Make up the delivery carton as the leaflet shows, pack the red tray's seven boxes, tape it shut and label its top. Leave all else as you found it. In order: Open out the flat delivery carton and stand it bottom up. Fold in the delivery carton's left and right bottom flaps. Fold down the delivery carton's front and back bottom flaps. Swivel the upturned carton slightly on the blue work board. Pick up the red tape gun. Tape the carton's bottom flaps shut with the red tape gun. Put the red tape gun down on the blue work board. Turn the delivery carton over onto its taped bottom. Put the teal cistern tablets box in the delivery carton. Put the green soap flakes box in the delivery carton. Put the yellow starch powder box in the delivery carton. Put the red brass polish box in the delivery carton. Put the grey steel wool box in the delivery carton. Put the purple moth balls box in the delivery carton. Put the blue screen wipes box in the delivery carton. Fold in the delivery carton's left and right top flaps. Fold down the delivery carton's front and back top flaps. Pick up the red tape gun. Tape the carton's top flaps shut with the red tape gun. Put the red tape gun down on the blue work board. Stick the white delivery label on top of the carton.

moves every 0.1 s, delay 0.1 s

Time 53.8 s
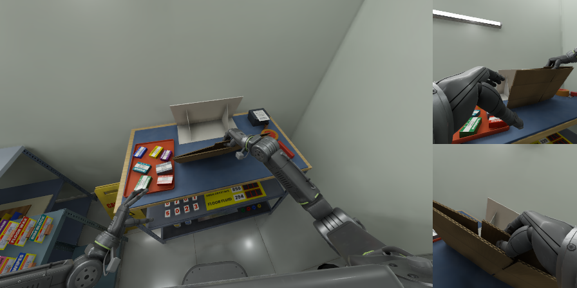C547 R508615364453585524464457583000t514530603i517540605m502539603r490538601l477540592e583612280 L440628299562550560532554422080t512510603i518411604m504410606r490410602l476412586e373569229 E495547

R483475517483491492500i498480488m502495497r501497499 L483476528480483482500
R481480514484490492500 L486476532480485481500
R480483513484489491500 L493476538483489478500
R479485513485489492500t502528485m500493496 L503477546486494476500
R479489517486489492500e470460537 L514479552492499474500
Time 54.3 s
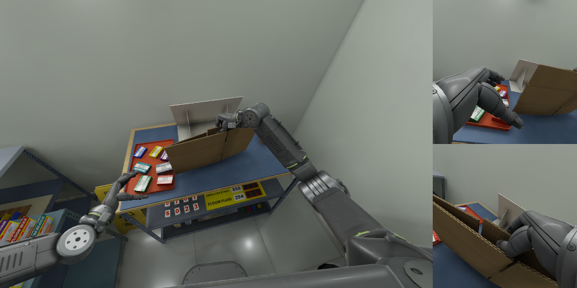C547 R499607370464593494447485583000t515530603i517540605m505539603r490537602l477540592e573598300 L434617315566547559559515421080t512510603i518411604m504410606r490410602l476412586e372563229 E495547

R481496524488489492500e466457534 L526484554499506474500
R486500524491491494500 L533490549503508479500
R492500515495494497500m498492495 L535495540504506487500e513530540
L534497530502502495500
L534499523
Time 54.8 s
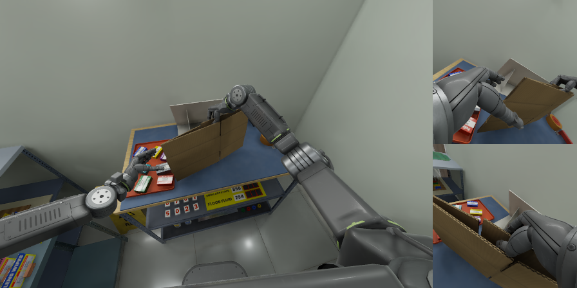C547 R494607377473594478436500577000t515530603i517540605m505539603r490537602l477540592e562585309 L448612335581526553555499416080t512510603i518411604m504410606r490410602l476412586e377575244 E495547

L532499514
Ri498479488m500493496 L528500501
L521500492
L512499491
hold
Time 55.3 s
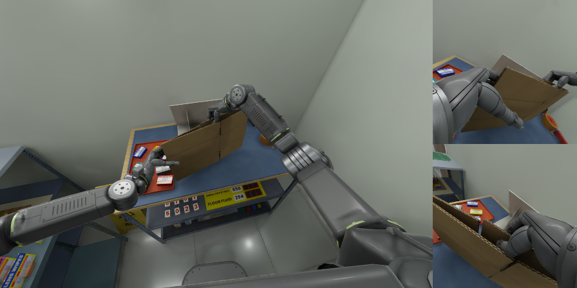C547 R493607378473594478436500577000t515530603i517540605m504539604r490538602l477540592e561585310 L458612338581526553555500417080t512510603i518411604m504410606r490410602l476412586e380580252 E495547

hold
L501500499
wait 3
R501499499 L502499500
Rt501528486m500492495
hold
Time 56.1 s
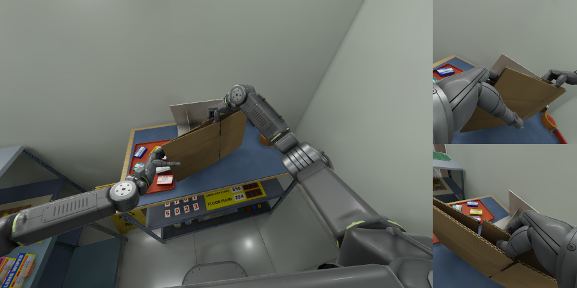C547 R494607378473594478436500577000t514530603i517540605m504539604r490538602l477540592e561585310 L459612338581526553555500417080t512510603i518411604m504410606r490410602l476412586e380580252 E495547

hold
R499499499500505500500 L509499486500501500500
R496499499500511500500t502528485m501494495r500498499 L516499473
R493499499500516500500 L522499467500502500500
R492498499500518500500i498481488m501493495r501495498l501498499 L523499468500503500500
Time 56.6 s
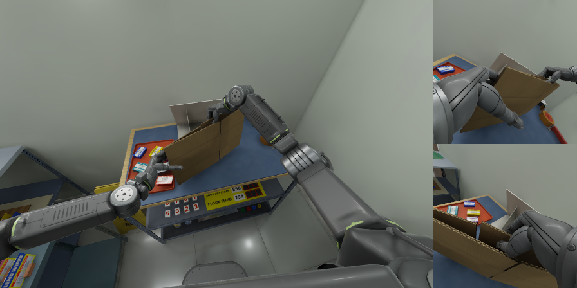C547 R492607378471594481445500583000t513528603i517538604m504540603r489540603l477541592e561586309 L463612331581526552554500416080t512510603i518410604m504410606r490410602l476412586e380581251 E495547

R491498500500520500500i498482489r502494497 L526500473500503500500
R490499500500522500500t504531485i498485491 L529500478500503500500
R489499500500522500500t505532484i498487492m500494496 L532500483500504500500
R489499500500521500500 L534499488m500502500
R489499500500517500500e490498502 L535499494501504500500i499503501
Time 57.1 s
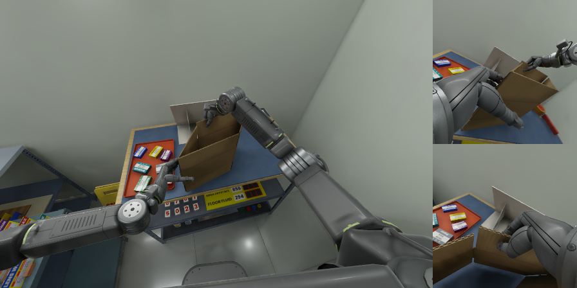C547 R487607379467594490472500596000t511526603i517536603m505539603r490541603l477544593e559588308 L476612322583526548550500414080t512510603i518409603m504408605r490410602l476412586e384587254 E495547

R489499500500512500500t506532484i498488493m499493496l502494497e491494504 L536499499m500503500
R488499501500507500500l502493497e491491505 L536499505500504500500m500504500
R488499501500505500500e490491505 L535499511500504500500i500504501
R488499501500504500500m499493495l501494498e490491504 L533499518500504500500i501504501
R488499500500504500500t506532484m498492495e491492504 L531499523500503500500i501503501m500503501
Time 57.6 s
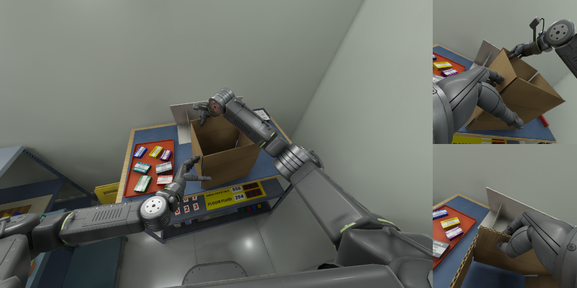C547 R481607379466594494483500599000t512527603i517536603m505539603r490541603l477543593e555585310 L491612326586526544546500411080t512510603i517412604m503410605r490410602l476412586e394594265 E495547

R489499500501504500500m499493495l502494498e491492504 L529499527500503500500
R491499500501504500500m501495497e492492504 L527499531
R495499499m500494496 L528499538
Rm499493495 L528499542500501500500m500498500
L521499531i501501500
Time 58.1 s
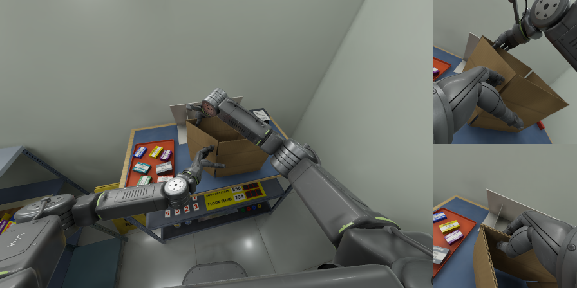C547 R478607380466594496487500599000t513528603i518537604m505539603r490541603l477541593e554583311 L504612341587526542543500410080t512510603i518413605m503412606r490410602l476412586e406596277 E495547

R500499499500499500500 L509499513
R499499498499491500500t507531485m499492495r501491495l503492497 L492499487i501496499e491497496
R498498497499481500500i498488493 L478499466i501497499m500496499
R498498498500472500500i498487492 L464499455
R498498499500469500500i498485491m500495497r502494497l501498499 L455499453i500499499m500499500
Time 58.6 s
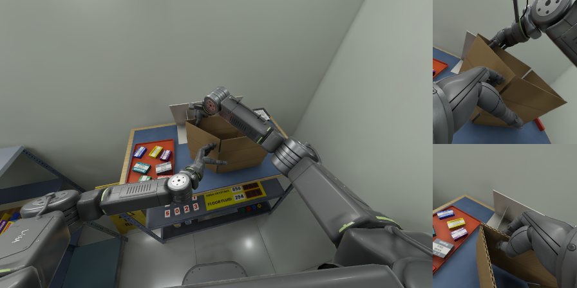C547 R477607380468594488466500594000t514529603i518539604m503539603r489538602l479538591e553581311 L499612336587526542543500410080t512510603i518414605m503410605r490410602l476412586e401594274 E495547

R499498500501477500500i498483490r502495498l499500500 L447500458i500499500
Ri498482490m501496498l498502500 L447500465i499501500m500501500
Rt504529485m502497499 L462499477i499500501
L482499487i500498500
Rt504528485i498481489m501495497r501497498
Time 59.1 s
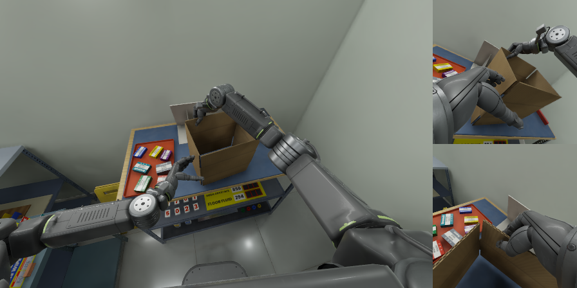C547 R477606380471594483448500585000t514529603i517540605m504539604r489537602l478539591e552579313 L481612323587526541543500410080t512510603i518412605m503411605r490410602l476412586e386588257 E495547

Rm500493495
hold
L500499499
Rm499492495
R501504498
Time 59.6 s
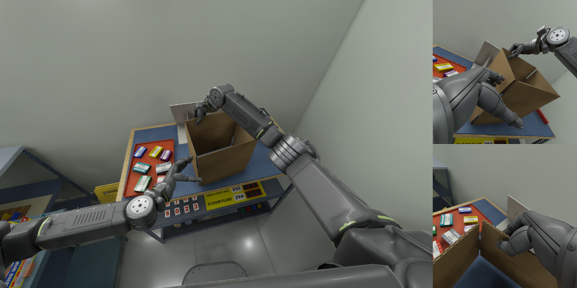C547 R477607380471594483448500585000t515529603i518539604m505539603r489537601l478539591e551579312 L481612323587526541543500410080t512510603i518411604m503411605r490410602l476412586e385588256 E495547

R501509498
R501512498499500500500
R501512498t502523490i498486492m499494496r501498499 L501500499
Rt500508498i499495498m500498499r500499500
Rt500499500i500501500m500501500r500501500
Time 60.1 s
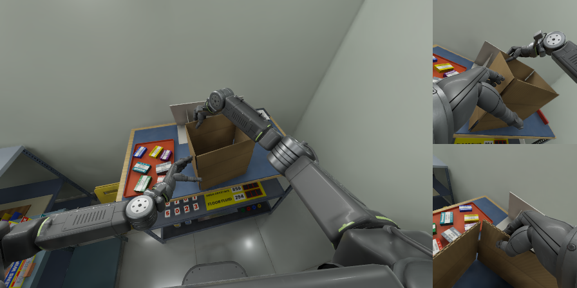C547 R477611380471594482448501585000t515528604i518540604m506539603r490537602l478539591e551581312 L481612323587526541543500410080t512510603i518411604m503411605r490410602l476412586e385588256 E495547

Rt500499500i500501500l500502500
Rt500499500i500502500m500502500r500503500l500503500
Rt500499500i500502500m500503500r500503500l499503500
Rt500495500i500510501m500508501r500507500l499507501
Rt499490500i500516500m500515501r499515501l499518501
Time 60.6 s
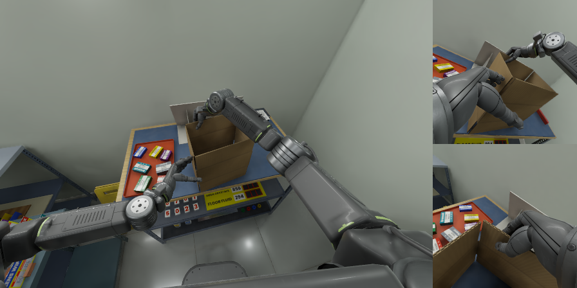C547 R477611380471594482448500585006t514525604i518544605m505543603r489542602l477543591e551581312 L481612323587526541543500410080t512510603i518411604m503411605r490410602l476412586e385588256 E495547

Ri500515500m499515501r499518501l499515501
Rt499496500i500510500m498511501r500513500l500512500
Rm498506501r501508500l501507500
Rt499501501
hold
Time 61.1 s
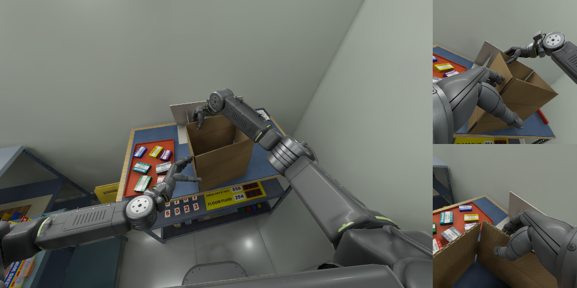C547 R477611380471594482448500585029t513518604i518560605m504559605r489560602l477561592e551581312 L481612323587526541543500410080t512510603i518411604m503411605r490410602l476412586e385588256 E495547

hold
hold
R502492499
R502484499
R501472498
R501466498
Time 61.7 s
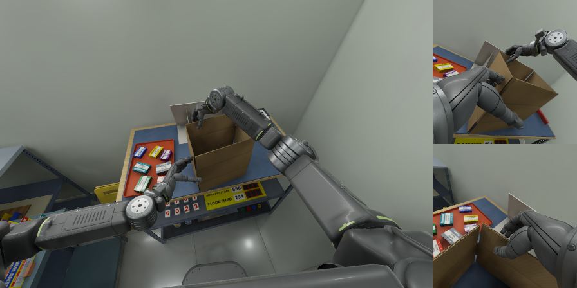C547 R477606380471594482448500585029t513518605i518560605m503560605r490561602l477562592e551579312 L481612323587526541543500410080t512510603i518411604m503411605r490410602l476412586e385588256 E495547

R501466498
R501471499
R501482499
hold
hold
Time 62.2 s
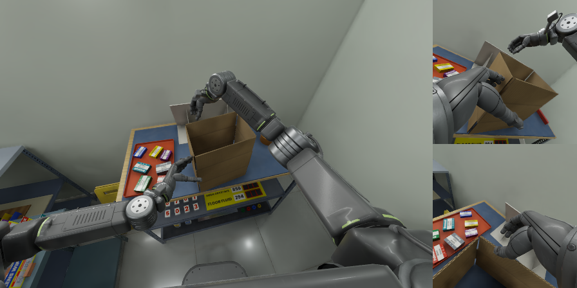C547 R477596380471594482448500585029t513518605i518560605m503560605r490561602l477562592e551574314 L481612323587526541543500410080t512510603i518411604m503411605r490410602l476412586e386588257 E495547

hold
R510495498504497502500 L481496510503509509500
R519491498508495504500 L462492521506518517500
R525488499511493505500e530508496 L450488528509525523500
R526488499511493506500e530507495 L451485529509527524500e483448496
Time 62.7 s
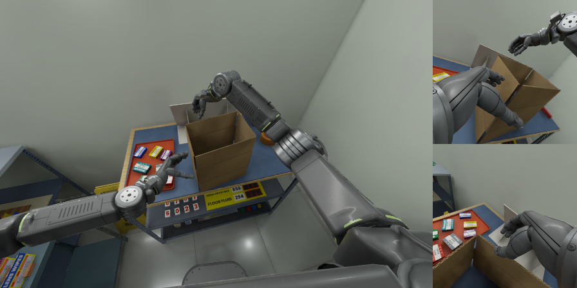C547 R482593380468594488444492582029t513518605i518560605m503560605r490561602l477562592e557576313 L470610329588538528525511404080t512510603i518411604m503411605r490410602l476412586e379576253 E495547

R527489499511493506500 L457483530509527525500
R528492499510494506500 L463482531509527525500e498466513
R530493499511494506500 L470481531509527525500
R530494498511494506500 L476480530508526526500
R530495497511494505500 L483478530509526526500
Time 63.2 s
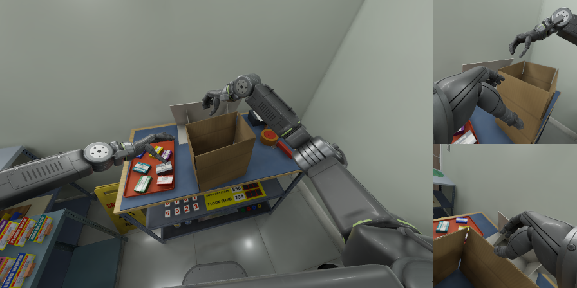C547 R494590381460592500438473573029t513518605i518560605m503560605r490561602l477562592e571581309 L453604342573568500477525406080t512510603i518411604m503411605r490410602l476412586e378562258 E495547

R530496497511495505500 L490477529509527525500
R531498496511495504500 L497478526509527525500
R531499495511495504500 L503479522509527525500
R530500495512494503500 L509481516509527525500e527480539
R529501493512494502500 L514483510509527525500e529476536
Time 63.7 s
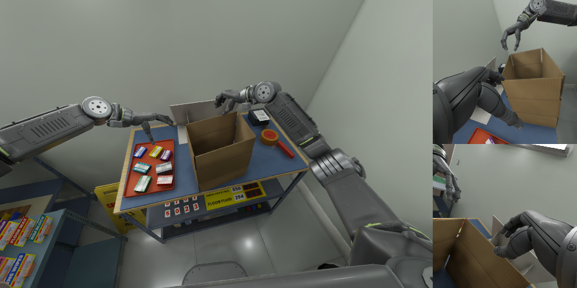C547 R507589380454588513434457562029t513518605i518560605m503560605r490561602l477562592e582587303 L450595353538592487432518429080t512510603i518411604m503411605r490410602l476412586e387555275 E495547

R527504491512495500500 L519486504509527525500
R526507489512495499500 L524488499509527525500
R525508488512495498500 L530491493510527525500
R523509488512495498500 L532493490509525524500
R516506491508497498500 L523496491506517516500
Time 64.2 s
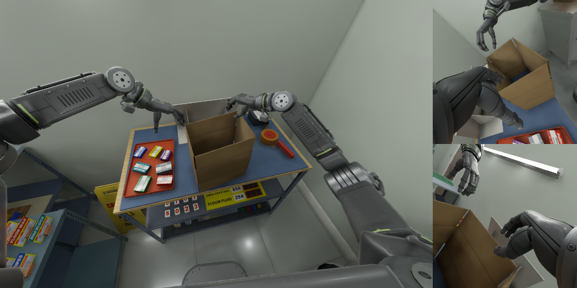C547 R518591376454585526429447547029t513518605i518560605m503560605r490561602l477562592e591591295 L459591353496600494407494465080t512510603i518411604m503411605r490410602l476412586e399544287 E495547

L512497494503508508500
L502499497
hold
hold
hold
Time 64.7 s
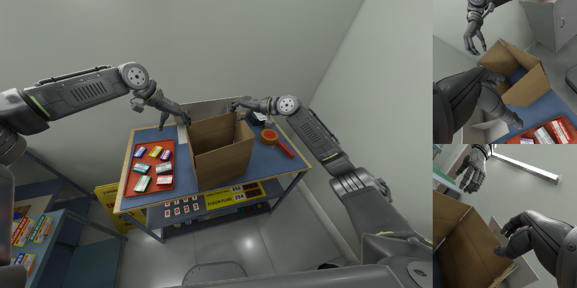C547 R520592376454584528428446544029t513518605i518560605m503560605r490561602l477562592e593592294 L462590352488599497405488471080t512510603i518411604m503411605r490410602l476412586e402543289 E495547

hold
L501499498
hold
L500499498
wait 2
B500497504
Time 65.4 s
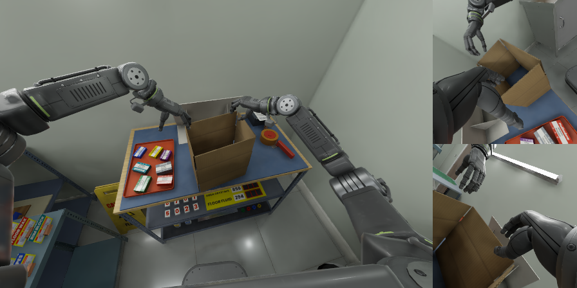C547 R520592376454584528428446544029t513518605i518560605m503560605r490561602l477562592e593592294 L462590352488599497405488471080t512510603i518411604m503411605r490410602l476412586e401543289 E495547

B499488516
B497475533
B496464549
B496456559
B496451564
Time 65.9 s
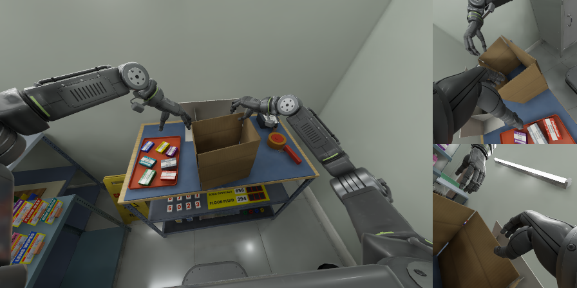C547 R521592376454584528428446544029t513518605i518560605m503560605r490561602l477562592e594592294 L463590352488599497405488471080t512510603i518411604m503411605r490410602l476412586e402542289 E495547

B496451565
B496456560
B497463550
B498474535
B499487518
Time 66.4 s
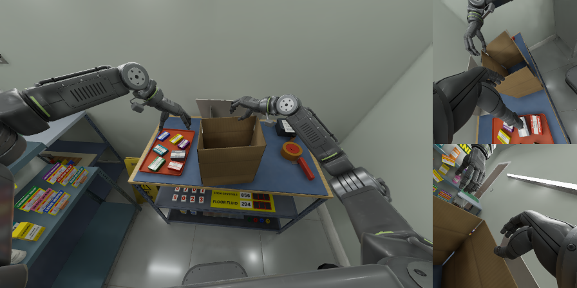C547 R519592376454584528428446544029t513518605i518560605m503560605r490561602l477562592e591592294 L461590352488599496405488471080t512510603i518411604m503411605r490410602l476412586e400543289 E495547

R496498498501500500500
R496498498
hold
hold
hold
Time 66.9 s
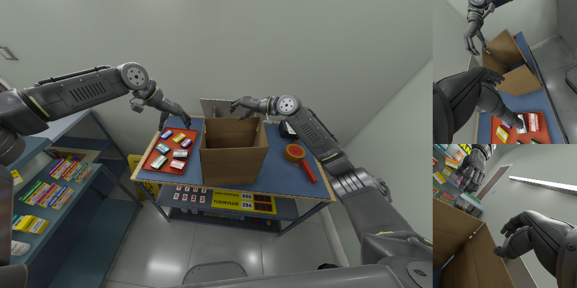C547 R520592376454584528428446544029t513518605i518560605m503560605r490561602l477562592e593592294 L462590352488599497405488471080t512510603i518411604m503411605r490410602l476412586e402543289 E495547

Lt501500500i500499500
Lt517490502i500494498m500496500r500499500
Lt542465496i502486493m500485497r499493498l499498499
Lt549440481i503474483m500472490r498487495l496495497
Lt529425465i504476482m500473487r497476485l493490492
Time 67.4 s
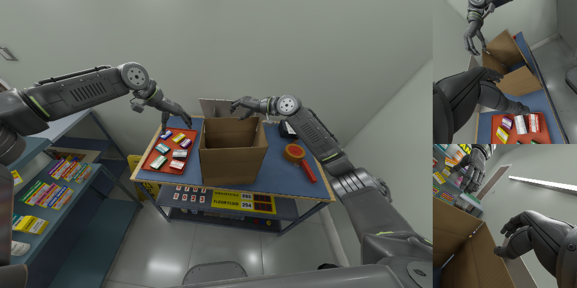C547 R520592376454584528428446544029t513518605i518560605m503560605r490561602l477562592e593592294 L462590352488599497405488471072t553481600i520397597m503395602r489403600l475410585e401543289 E495547

Lt498434462m500480488r497480487l492489490
Lt483459476m500490492l494490489
Lt483482490i500497497m500493494r499492492
Lt491493497i500498497m500495495r499495494
Ri500501500 Lt495497499i500497496
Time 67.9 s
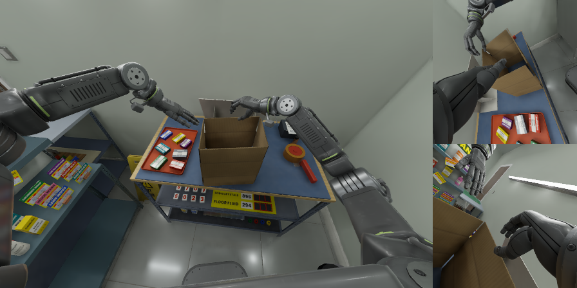C547 R520592376454584528428446544029t513518605i518560605m503560605r490561602l477562592e592592294 L462590352488599497405488471025t550415563i522381584m503373588r486381585l467399575e401543289 E495547

Rt500493501i500510500m500505501r500501500 Li500498498
Rt500476500i500526498m500519500r500511500l499505500 Li500497497
Rt500461492i500540490m500535494r500526498l499514498
Rt500461485i500536487m500540488r500541490l496532488 Li501498498
Rt499473485m500532486r500538486l496535481 Lt501500500
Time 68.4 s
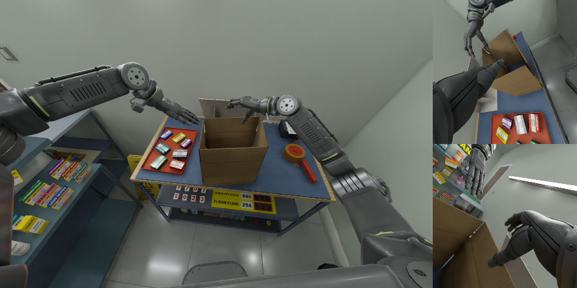C547 R520592376454584528428446544081t513483600i518598598m503593601r489586601l475578589e592592294 L462590352488599497405488471025t547413563i522379581m503371586r485379582l467399574e401543289 E495547

Rt500487490i500512492l499524484
Rt500495495l502510491
Rr500504497l501506493 Lt498499500i500501501
R504498500 L497502499t497499500
R520492504r500501499 L485514499
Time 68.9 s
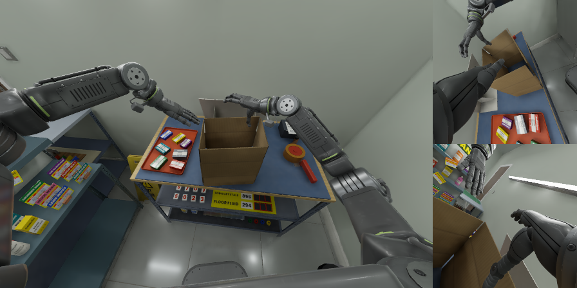C547 R520592376454584528428446544081t513469589i518610590m503610591r489611588l474605570e593592294 L462590352488599497405488471025t547413562i523379581m503371586r485379582l467399574e401543289 E495547

R538488508500499499500 L475526500501499501500t499500500
R550491508 L475535499t501500500
R551500505500499500500 L484538499
R537519502 L497540498500499500500e500517501
R520534500 L508538498e506515506
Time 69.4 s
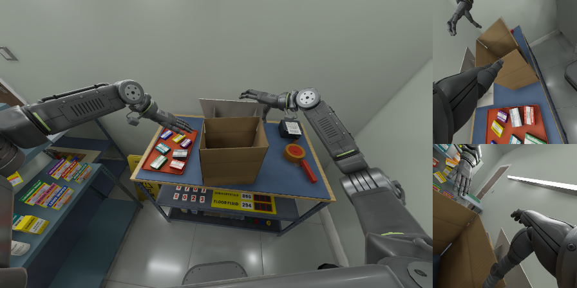C547 R539592379454584528428446543081t513469589i518610590m503610591r489611588l474606569e598590291 L454605352488599497405487470025t547413562i523379581m503371586r485379582l467398574e398550287 E495547

R504535499 L514528498
R496527499 L514517499
R494514498 L510506499500500499500
R496505498
L501499498
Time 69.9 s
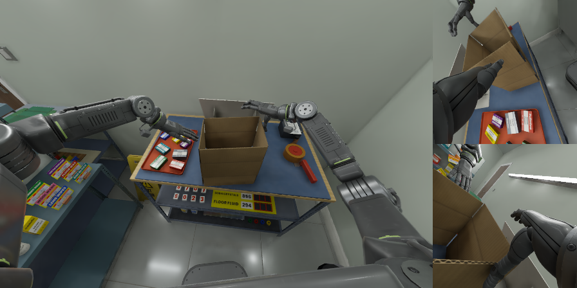C547 R539602379454584528428446543081t512469589i518610590m503610591r489611588l474606569e596594289 L459613352488599497405488470025t547413562i523379581m503371586r485379582l467398574e400553289 E495547

L500499498500500500500
hold
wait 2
R498499499t501499500 L498499499
Rt501499499
hold
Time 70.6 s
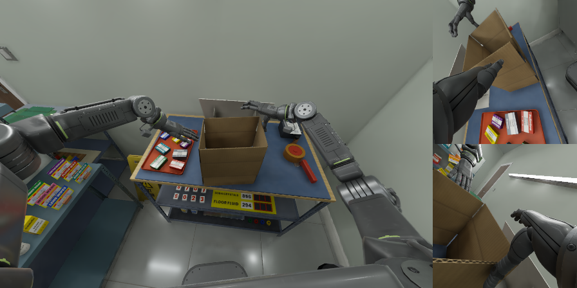C547 R539602379454584528428446543081t512469589i518610590m503610591r489611588l474606569e596594289 L459613352488599496405488470025t547413562i523379581m503371586r485379582l467398574e400553289 E495547

L499500499
hold
Rt501500500
R499499498
R491500496499494497500 L505498499
R479503494497486493500 L515497499
R468506491495479489500 L523499499
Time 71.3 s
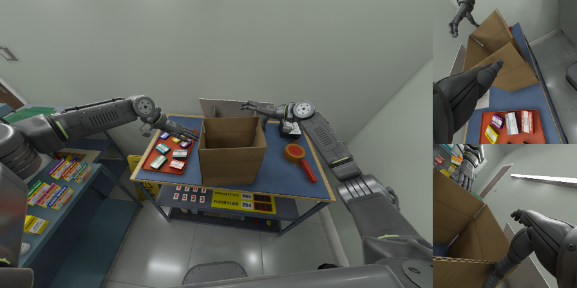C547 R536603379455586523423449539081t513469589i518610590m503610591r489611588l474606569e594593292 L460612353488599496406488470024t547413562i523379581m503372586r485379582l467398574e401553290 E495547

R463511489494475486500 L528502500m501499499
R463515487495473484500e469480531 L529507500m501499498
R465519485496473484500t502500500e472476529 L531512500m501499498
R471520485498476484500e476476524 L529519500m501498498
R477521487499479486500e476480520 L526525500m500496496
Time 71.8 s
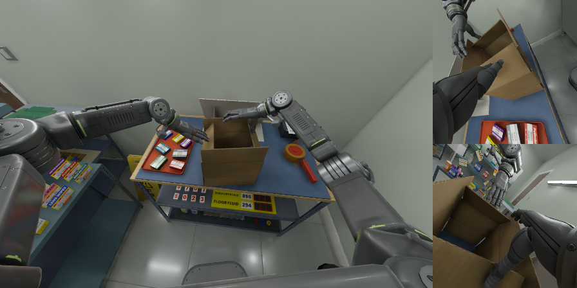C547 R522611372472596502404472507081t513469588i518610590m503610591r489611588l474606569e582584304 L473616353489599496406488469023t547412562i523379581m504375590r485379582l467398574e408555294 E495547

R481521490500485487500e480484515 L521529499
R483522493500492488500e484488511 L514531499m501495493
R486524496501497488500e487490509 L500515498m501497496
R488526498501499488500t500500501e486494506 L483487497500500501500m501496495
R491527498501500489500e486499504 L471464496l500499498
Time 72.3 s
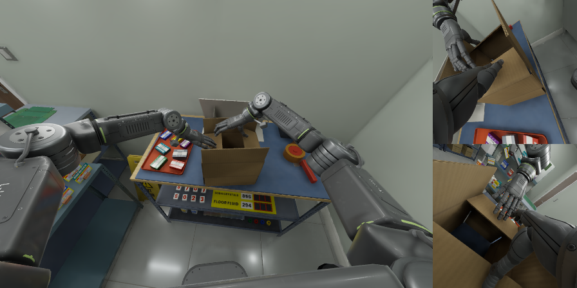C547 R515621370491600499401491493081t514468588i518610590m503610591r489611588l474606569e576579309 L476624353489599497406488470025t547412562i523379581m504370584r485379582l467398573e411558296 E495547

R494526498501501491500 L465452495499499502500m500498498e478473487
R496522497t499501501 L473449488499497502500m500501502l500500499e478470485
R498515498500500497500t498501501 L487448479499493501500m500502503e480468484
Rm500500501 L503456467499489501500l500500499
Rt500501500 L516466456499485501500m500502502l500500499
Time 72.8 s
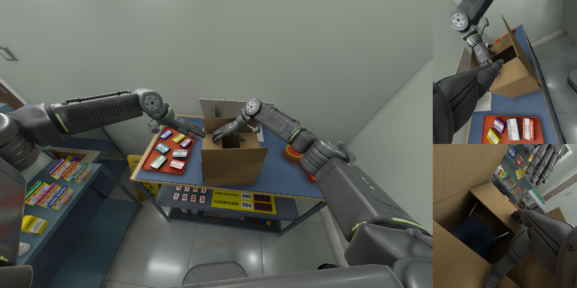C547 R515628370500600500400500493081t513469589i518610590m503611590r489611588l474606569e573580310 L468602347487599495408486463025t547412562i523379581m504370585r485379582l467400575e401545289 E495547

L524479448499482500500l499497496
L529490443499480500500
Rt500501501 L532500445499480500500e504478498
Rm501499502 L532509450498480501500e515482507
L533522460497482502500
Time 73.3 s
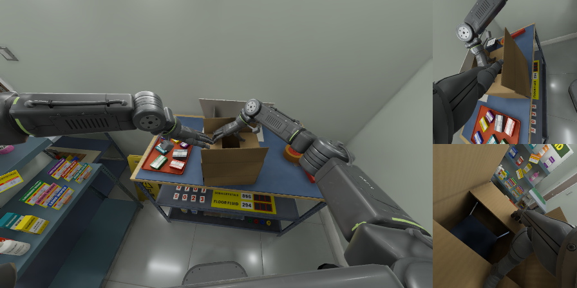C547 R515628370500600500400500493081t512469588i518610590m503611590r489611588l474606569e573580310 L479598326488599492422485440025t547412562i523379581m504371586r485379582l467399574e399536285 E495547

Rm501498502 L532535471496483504500
Rm501498501 L524532490496488503500
Rt501501502 L512517512497493502500r500501501
L503510527r504505508
L499509536r505508511
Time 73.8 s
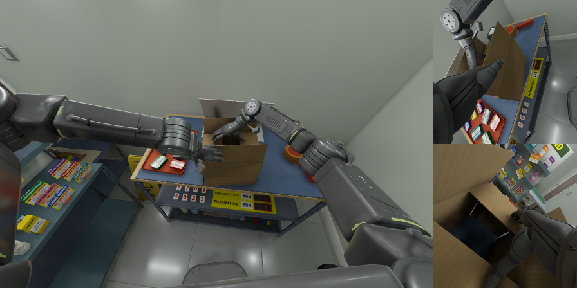C547 R515628371500600500400500493081t512469589i518610590m503611591r489611588l474606569e572580310 L490607322487598487436482426025t547412562i523379581m504371586r482372573l467399574e411536295 E495547

L498515538r505508511e512511509
L497521537r505507509e511514509
L497529532r505508510e513517510
Rm501498502 L498534525r504509510
R502488498 L498533517m499500500r503507508
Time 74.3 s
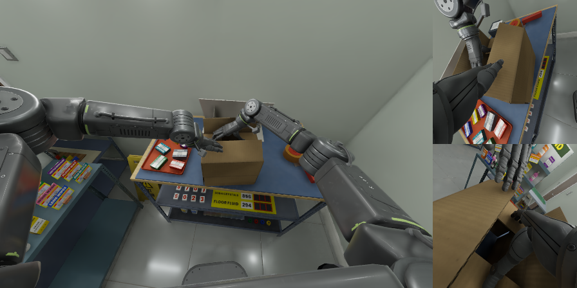C547 R514628370500600500400500493081t513469589i518610590m503611590r489611588l474606569e572580310 L489617337486598485435480426025t547412562i523379581m504371585r487380584l467398574e415542298 E495547

R505467496e514479502 L498527511r501504504
R508447496t501501500e521463503 L498518505
R510438495t500500499m500501499e521453504 Lr500502502
R508449495m499501499e514460503 Lm498501502r499501502
R505470496t499499499e506478502 Lr499501501
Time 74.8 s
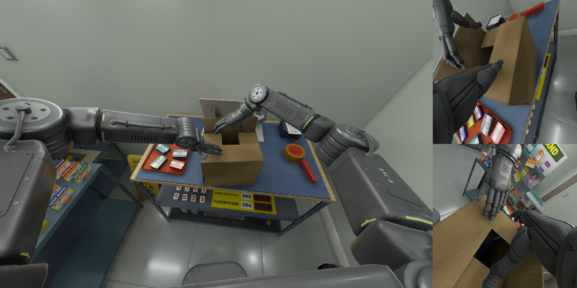C547 R517609369500600501400500493081t513470589i518610590m504610591r489611588l474606569e580566311 L489624339486598485435480427025t547412562i523379581m504370584r487382586l467398573e417547299 E495547

Lr499499499
Lm499501501r499499499
Lm499501501r498498497l500500499
Lm498502501r498498497
Lm498502502r499498497
